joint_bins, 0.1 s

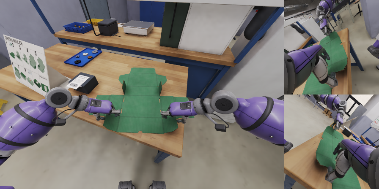R joints 60 69 -53 124 89 -46 -37, 377 -143 39, 3 13 -99, 24 96 14, 31, tips 16 15 107, 16 78 108, 6 43 75, -10 40 66. L joints 39 53 -20 119 86 -69 -47, 388 158 38, 3 -13 -99, -17 98 -14, 31, tips 16 -15 107, 16 -79 108, 6 -44 74, -10 -40 66. Torso joints 401. Base. Head 0 50. Camera 173 0 476, 64 0 -77, 0 -100 0

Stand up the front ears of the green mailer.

134 127 124 130 126 127 134 73 128 128 128 128 128 128 128 128 128 128 128 128 131 127 126 130 126 126 133 76 128 128 128 128 128 128 128 128 128 128 128 128 128 128 128 128 128 128
